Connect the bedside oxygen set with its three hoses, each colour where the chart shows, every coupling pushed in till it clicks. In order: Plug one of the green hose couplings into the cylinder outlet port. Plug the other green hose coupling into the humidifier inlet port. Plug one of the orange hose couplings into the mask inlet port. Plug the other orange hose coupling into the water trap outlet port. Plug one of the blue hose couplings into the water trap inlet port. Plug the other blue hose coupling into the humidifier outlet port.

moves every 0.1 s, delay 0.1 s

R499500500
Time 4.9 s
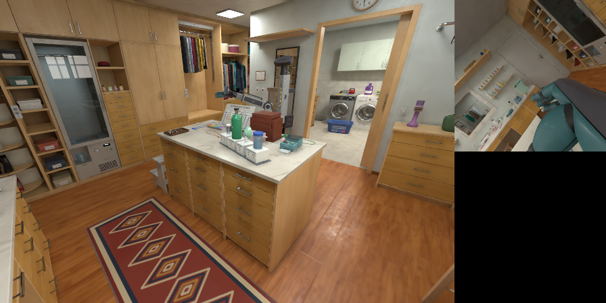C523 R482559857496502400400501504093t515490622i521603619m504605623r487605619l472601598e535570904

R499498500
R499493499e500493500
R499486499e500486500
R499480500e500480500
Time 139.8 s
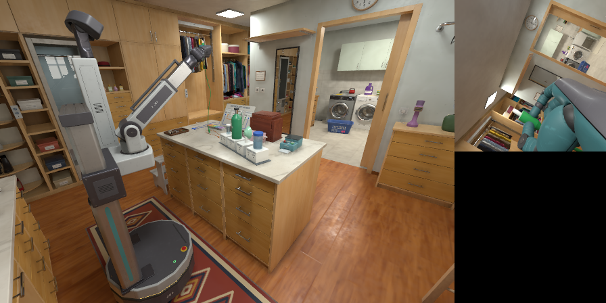C523 R460454635458471586590500544000t519538604i519559603m507533570r492529564l483531556e440490573

R480506547496502498500
R479507546496501499500
R480507546496501499500i505478483
R480507546496502498500
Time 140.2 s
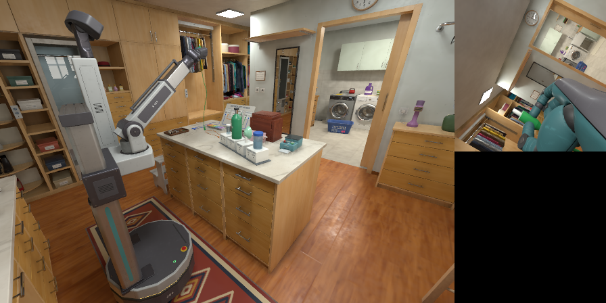C523 R451456655459476588590500543000t519538604i519559603m507533570r492529564l483531556e432489590

R479507546497502498500
R479507546497502499500
R479508545497503499500
R479508545496504499500
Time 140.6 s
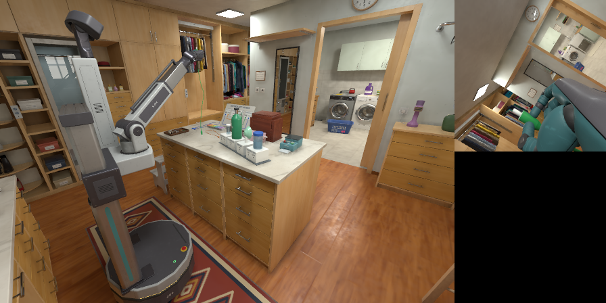C523 R442458676461481590592500540000t518538604i519559603m507533570r492529564l483531556e424489607

R479508545496504499500
R478508544497505498500
R478508543497505498500
R479507541497505499500
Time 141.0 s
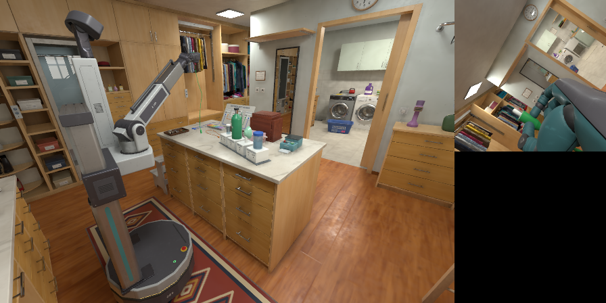C523 R432461696466486593594499534000t518538604i519559603m507533570r492529564l483531556e413488625

R481507539497506499500t504526476
R483507536497506499500
R484506533497505500500t503524478i504480486
R485505529497505500500t502521482i503484490m500499499r500500498l501500500
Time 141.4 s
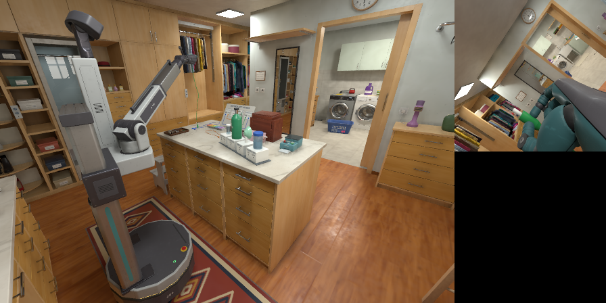C523 R425464714474491596597499526000t519538604i519559603m507533570r492529564l483531556e403488641

R487505526498505499500t502517486i503487493m500499498r500499498l500500498
R489505523498504499500t501514489i501490495m500499499l500500499
R490505521498504500500
R491504518498503500500t501514489m500500501r499500500l501500501
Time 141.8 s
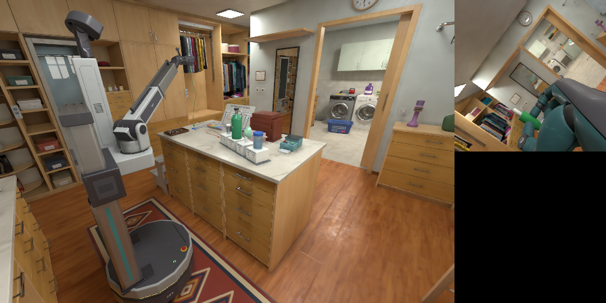C523 R419466725480494598598499520000t519537604i518560604m507532569r493528562l483531555e395487652

R493503515499503500500
R495503511499502500500
R497503509499502500500
R499502506
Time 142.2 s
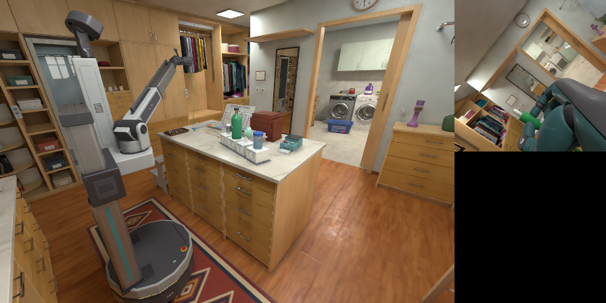C523 R416467732484496599599500516000t518537603i518560604m507532569r492528563l483531555e392487658

R499502503
R501501501
hold
hold
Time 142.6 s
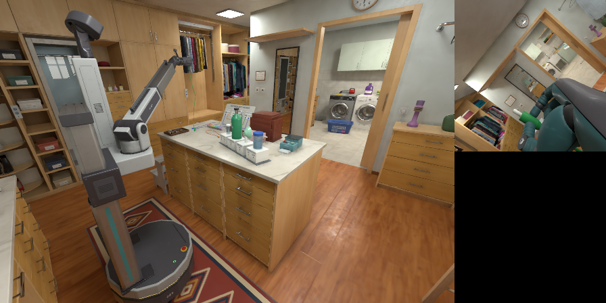C523 R415467733485496599599500515000t518537603i518560604m507532569r492528563l483531555e391487659

hold
hold
hold
R503501498t502514491i503489493m500501500l501500502
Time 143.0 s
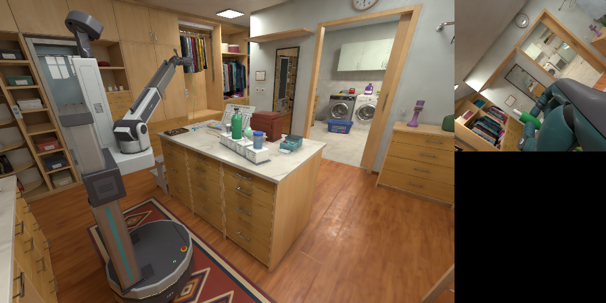C523 R415467733485496599599500515000t518537603i518560604m507532569r492528563l483531555e391487659

hold
hold
hold
hold
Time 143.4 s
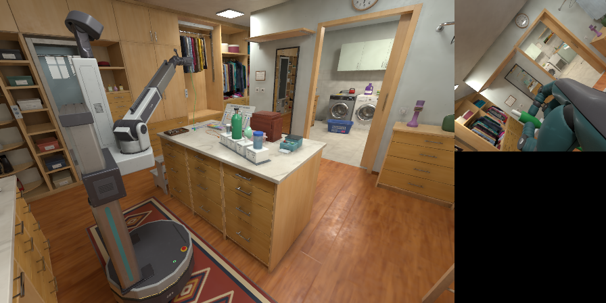C523 R416467733485496599599500515000t518537604i522560604m507533570r492528563l483531556e391487659

hold
hold
hold
hold
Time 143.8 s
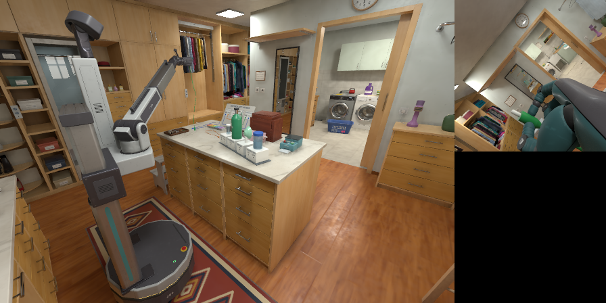C523 R416467733485496599599500515000t518537604i522560604m507533570r492528563l483531556e391487659

hold
hold
hold
hold
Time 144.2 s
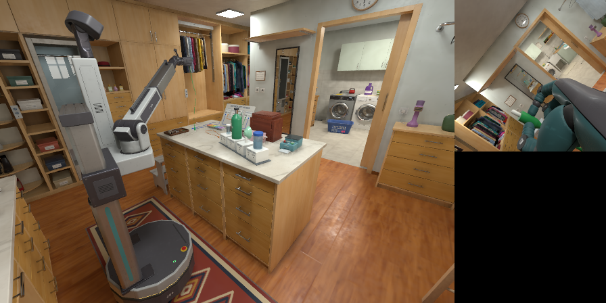C523 R416467733485496599599500515000t518537604i522560604m507533570r492528563l483531556e391487659

hold
hold
Rt503514490i499489493
hold
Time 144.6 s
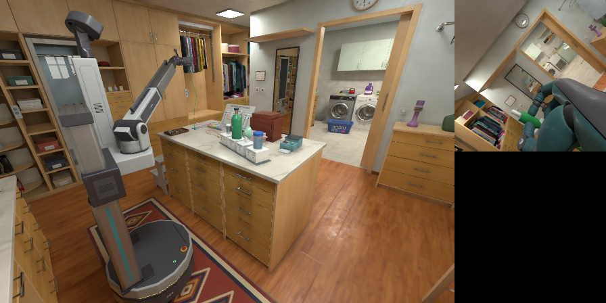C523 R416467733485496599599500515000t519537604i522560604m507533570r492528563l483531556e391487659

hold
hold
hold
hold
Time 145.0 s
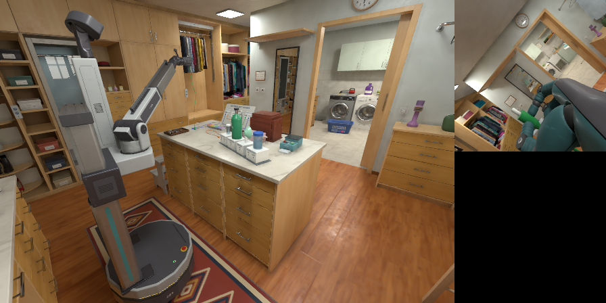C523 R416467733485496599599500515000t520537604i523560604m507533570r492528563l483531556e391487659

hold
hold
hold
hold
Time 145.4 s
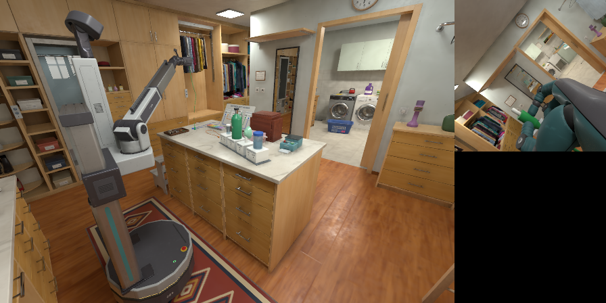C523 R416467733485496599599500515000t520537604i523560604m507533570r492528563l483531556e391487659

hold
hold
hold
hold
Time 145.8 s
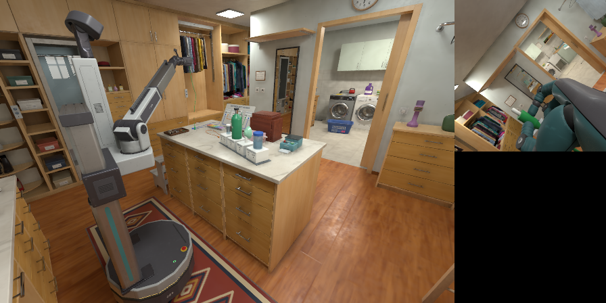C523 R416467733485496599599500515000t520537604i523560604m507533570r492528563l483531556e391487659

hold
hold
hold
hold
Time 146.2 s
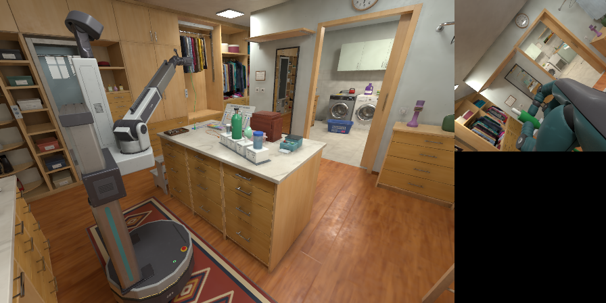C523 R416467733485496599599500515000t520537604i523560604m507533570r492528563l483531556e391487659

Rt502515490i498489494
hold
hold
Ri502491496
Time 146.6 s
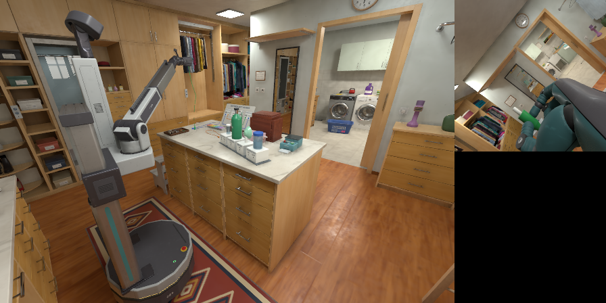C523 R416467733485496599599500515000t521537604i519560604m507533570r492528563l483531556e391487659

hold
hold
Ri502489494
hold
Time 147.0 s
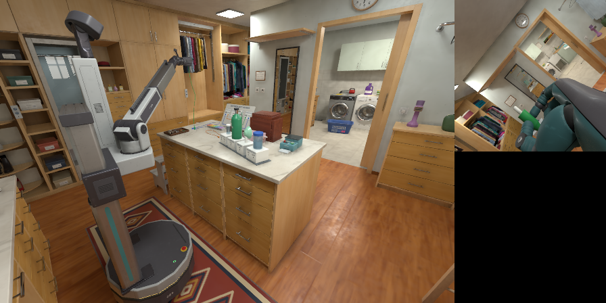C523 R416467733485496599599500515000t521537604i519561605m507533570r492528563l483531556e391487659

hold
hold
hold
hold
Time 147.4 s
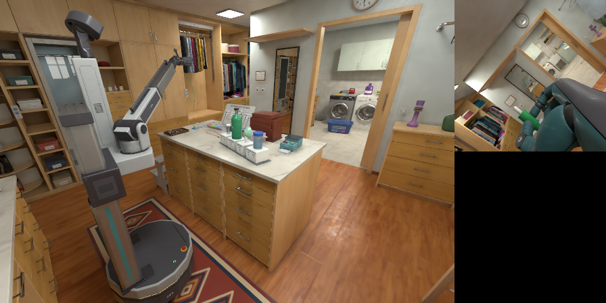C523 R416467733485496599599500515000t521537603i519561604m507533570r492528563l483531556e391487659

hold
Rt501513491
hold
hold
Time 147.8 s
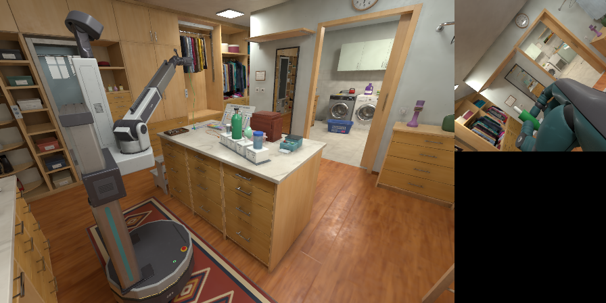C523 R416467733485496599599500515000t521537603i519560604m507533570r492528563l483531556e391487659

hold
hold
hold
hold
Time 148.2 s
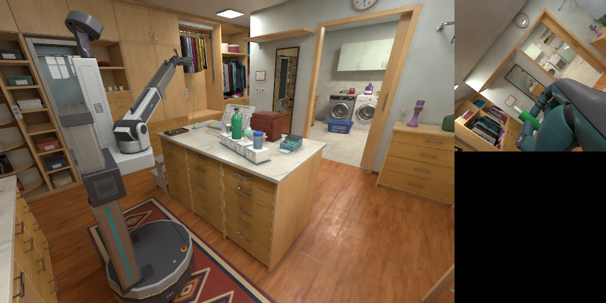C523 R416467733485496599599500515000t521538603i519560604m507533570r492528563l483531556e391487659

hold
R504508496
R506515493499501500500t500513493i502488493
R508520491499502500500
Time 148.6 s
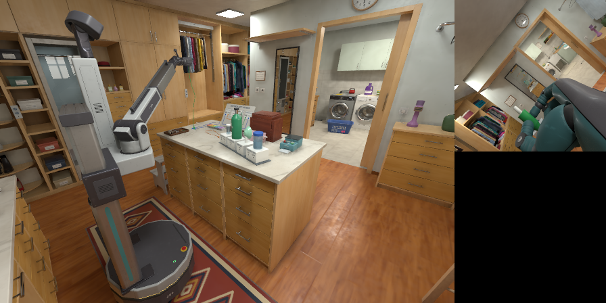C523 R416469732485497599599500515000t521538603i519561605m507533570r492528563l483531556e392490658

R509524490
R510527489499502500500
R510527489
R510527489499502500500
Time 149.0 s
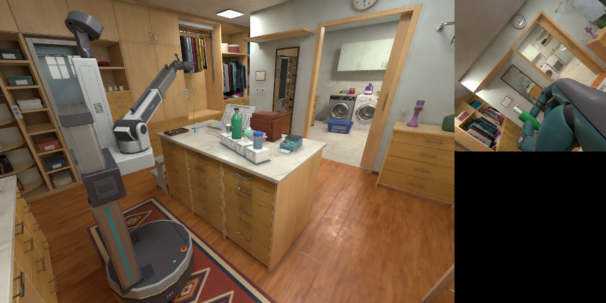C523 R419479728488498599599500512000t520538603i519561605m507533570r492528563l483531556e393499653

R511529488498503500500
R511530488498503500500
R511531488499503500500
R512532487498503500500
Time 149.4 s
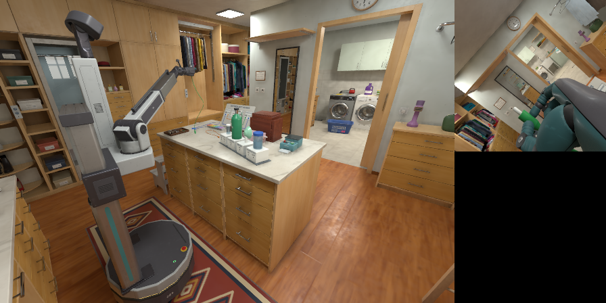C523 R423492722492500600600499508000t520538603i519561605m507533570r492528563l483531556e394510648

R512533487498504500500
R513534486498504500500t501515490i503485490
R514536485497504500500t500512492i502488492
R515537483497505500500t501514491i503487491
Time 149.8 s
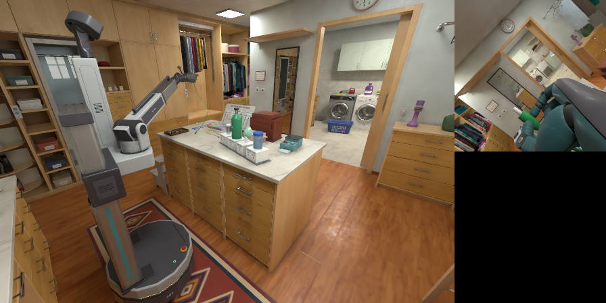C523 R428506716497502600600499503000t520538604i519560604m507533570r492528563l483531556e396521643

R516539482497505500500t501516489i504485489
R517539480497505501500t501519487i504482488
R518539479497505501500t502521485i505481486
R519539478497506501500t502523482i505479484
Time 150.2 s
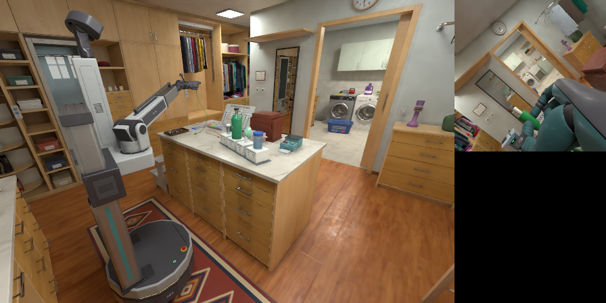C523 R435523708504506600600500496000t520538604i519560604m507533570r492528563l483531556e398534636

R519539478496506501500t503525479i506477481
R519538477496506501500
R520537476496506501500
R520536476495507501500t502526478
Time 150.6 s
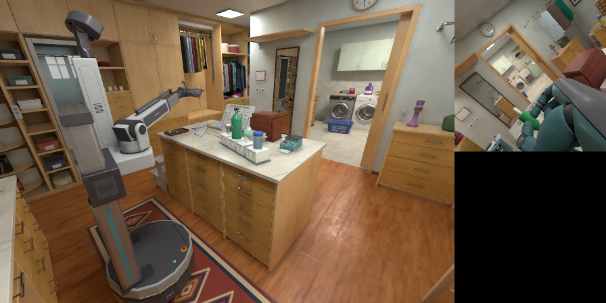C523 R442539698513511599599501487000t520538604i519559603m507533570r492528563l483531556e401546628

R520535477495507501500
R521534476495507502500
R522534475494507502500
R521532475494508502500
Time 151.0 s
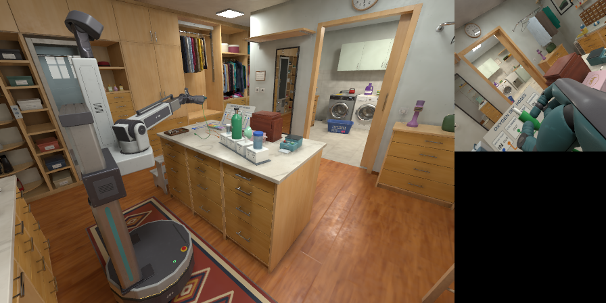C523 R451555687523518596597501477000t520538605i519559603m507533570r492528563l483531556e404556621

R521532475493508503500
R521530475492508503500
R520530475492509503500
R520529475492509504500
